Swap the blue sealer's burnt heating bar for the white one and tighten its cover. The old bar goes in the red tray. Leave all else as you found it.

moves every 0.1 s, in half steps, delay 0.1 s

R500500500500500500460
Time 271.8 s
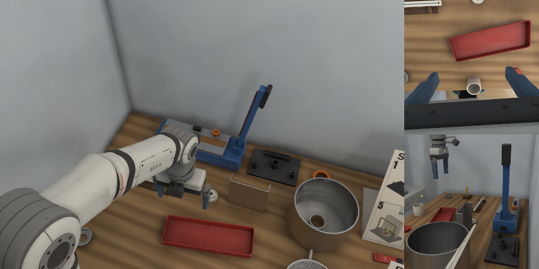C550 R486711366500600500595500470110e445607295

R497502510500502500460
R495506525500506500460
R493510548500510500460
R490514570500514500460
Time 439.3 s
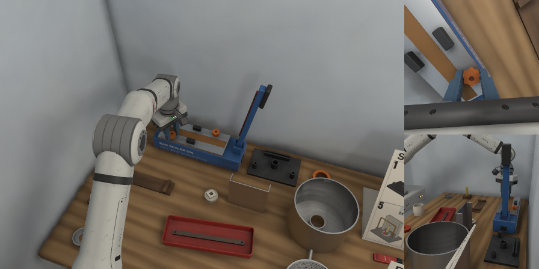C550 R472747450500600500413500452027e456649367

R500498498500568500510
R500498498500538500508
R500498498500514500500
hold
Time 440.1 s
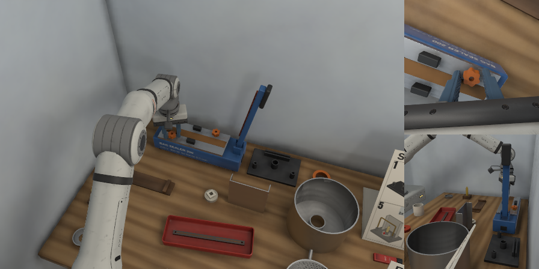C550 R472747450500600500404500472035e456649367

R500500500500392500500
R500500500500392500500
R500500500500392500500
R500498500500392500500
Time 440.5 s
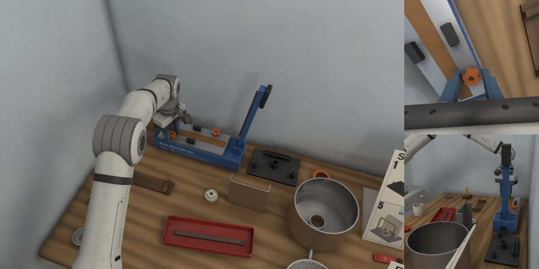C550 R472747450500600500451501413035e456649367

R500498500500392500500
R500500500500392500500
R500500500500392500500
R500500498500394500500
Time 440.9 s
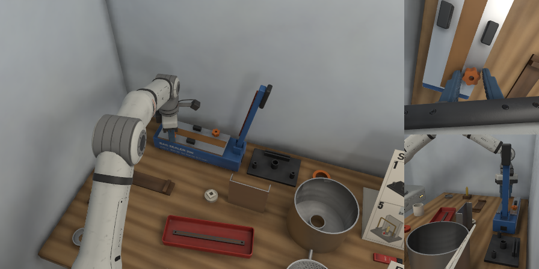C550 R472747450500600501527501404035e456649367

R500498498500394500500
R500498500498392500500
R500500500498392500500
R500502500500392500500
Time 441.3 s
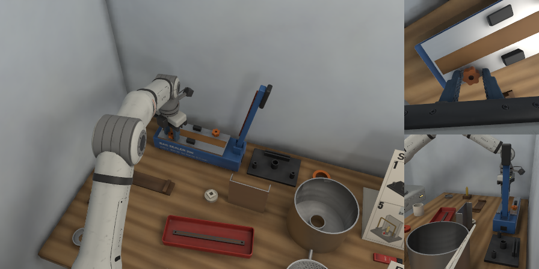C550 R472747450500600500586500449035e456649367

R500500500500392500500
R500498500500392500500
R500500500500392500500
R500500498500394500500
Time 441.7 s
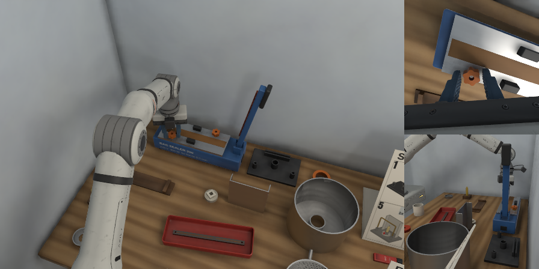C550 R472747450500600500597500525035e456649367

R500498498500394500500
R500498500500392500500
R500500500500392500500
R500500500500392500500
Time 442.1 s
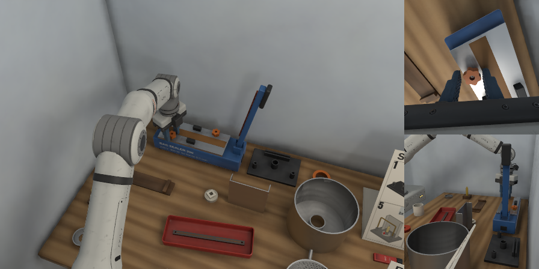C550 R472747450500600500552500585035e456649367

R500500500500392500500
R500498500500392500500
R500500500500396500500
R500500500500412500500
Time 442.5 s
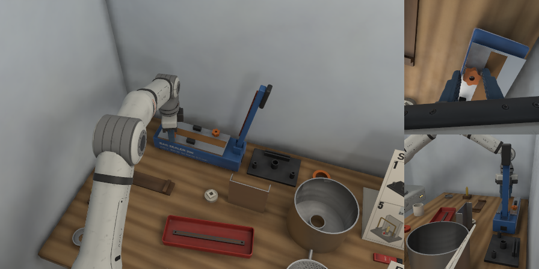C550 R472747450500600500478500597035e456649367

R500500500500432500500
R500498500500460500500
hold
hold
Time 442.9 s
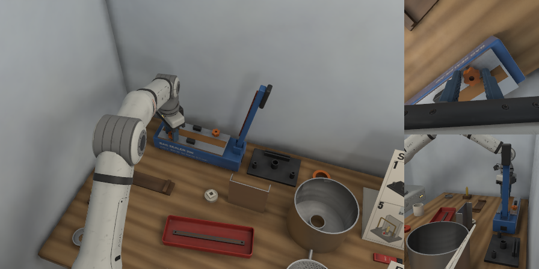C550 R472747450501600500440500580035e455649367

R500500498502500500465
hold
hold
hold
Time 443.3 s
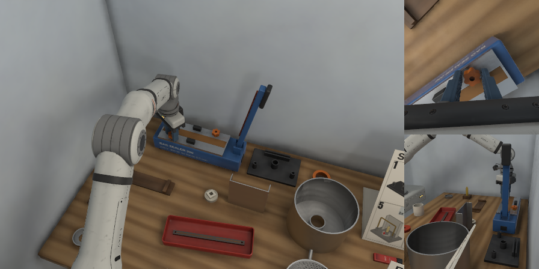C550 R472747450501600501440500580027e455649367

hold
hold
R502500500498546500500
R502500500498592500500
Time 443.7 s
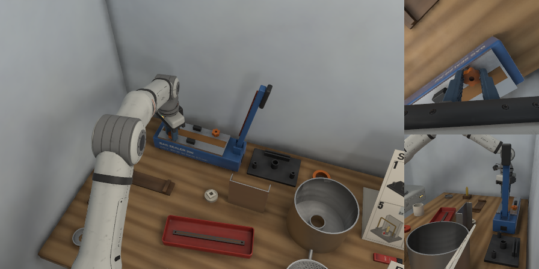C550 R472747450501600501449500586027e455649367

R502500500500614500500
R502500500500616500500
R502500498500616500500
R502500498500616500500
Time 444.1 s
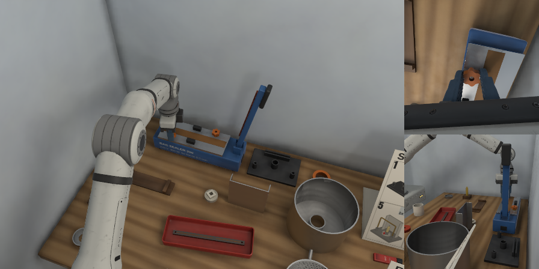C550 R472747450501600500528499596027e455649367

R502500498500616500500
R502500498500616500500
R502500498500616500500
R502500498500616500500
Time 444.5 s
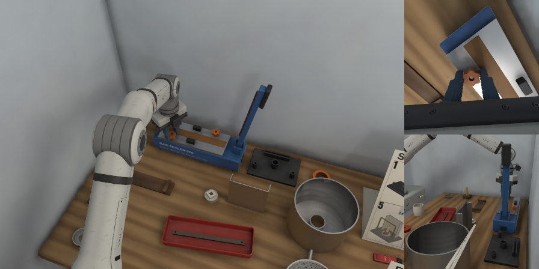C550 R472747450500600500590500544027e456650367

R502500498500614500500
R502500498500614500500
R499498496500616500500
R499498496500616500500
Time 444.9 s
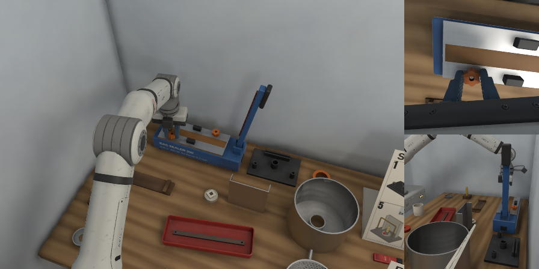C550 R472747450500600500594500465027e456650367

R499498496500616500500
R500498498500616500500
R500498498500616500500
R500498498500616500500
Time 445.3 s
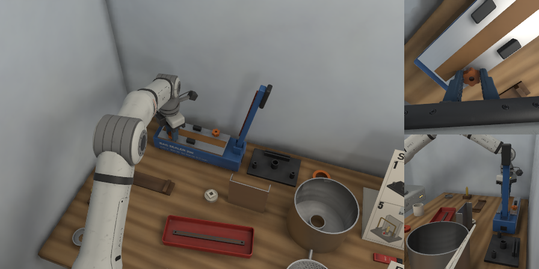C550 R472747450500600500537500407027e456650367

R500498498500614500500
R500498498500614500500
R498498498500614500500
R498498498500616500500
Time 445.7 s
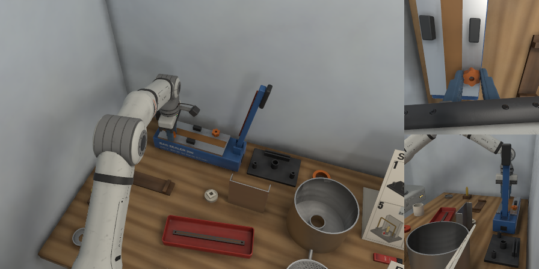C550 R472747450500600500458500409027e456649367

R500498498500616500500
R500498500500612500500
R500500500500598500500
R500500500500576500500
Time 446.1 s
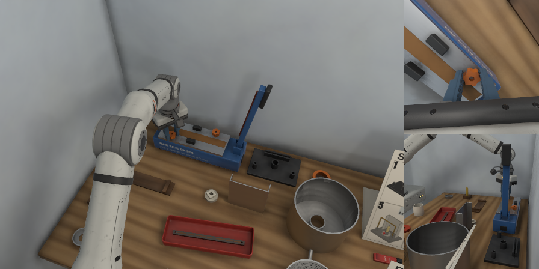C550 R472747450500600501407500463027e456649367

R500500500500546500500
hold
hold
hold
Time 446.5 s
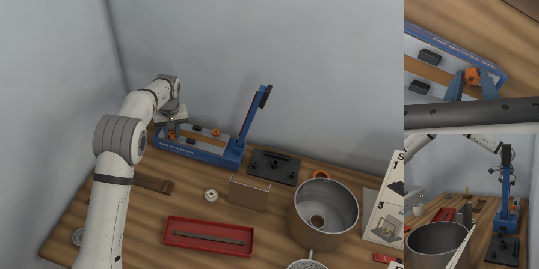C550 R472747450500600501402500482027e456649367

R500500500500502500515
hold
hold
hold
hold
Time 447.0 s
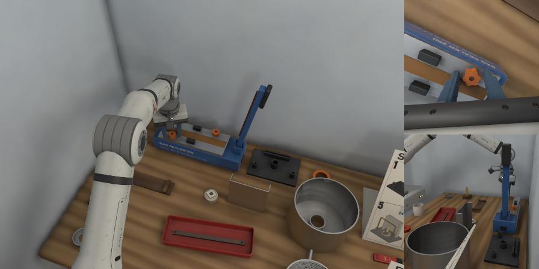C550 R472747450500600501402500482042e456649367

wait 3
R500484498
R500470498500500500518
R499452494
R498442488
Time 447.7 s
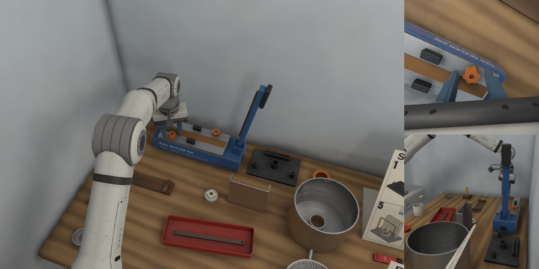C550 R472743449500600501402500483044e455647365

R496430470
R492420455
R490416445
R488418443
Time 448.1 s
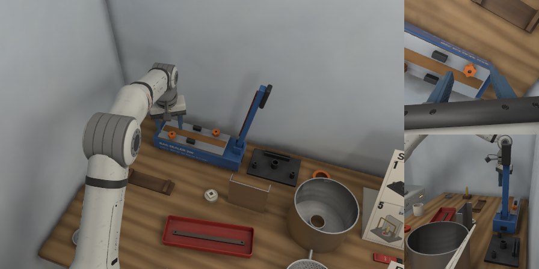C550 R471728443500600501402500483060e453635355

R490430447
R491442453
R495460464
R497472476
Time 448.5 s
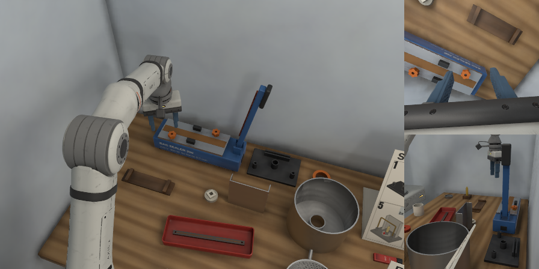C550 R469715432500600501402500483060e451626344

hold
R499494496
R500500500
hold
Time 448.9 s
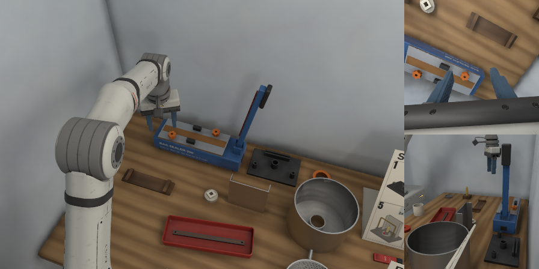C550 R468712430500600501402500483060e451625343

hold
hold
hold
hold
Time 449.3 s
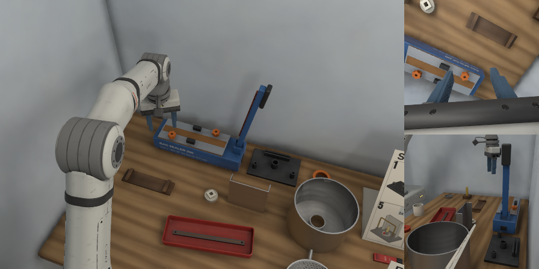C550 R468712430500600501402500483060e451625343

hold
hold
hold
hold
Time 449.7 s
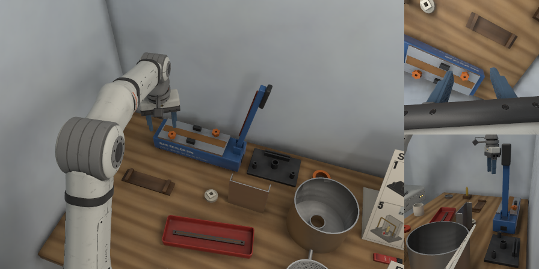C550 R468712430500600501402500483060e451625343

done
